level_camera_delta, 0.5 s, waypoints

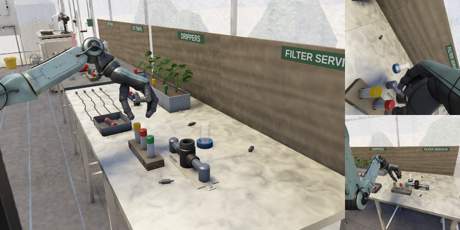R -129 351 975, 14 89 -43, 95 0 32, 40, tips 19 26 149, 31 86 150, 8 85 150, -14 48 79. Base. Camera 500, -2 35 94, 100 5 0

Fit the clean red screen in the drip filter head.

R508553476500500500501t500499500i500500500m500500500r500500499 B500500500
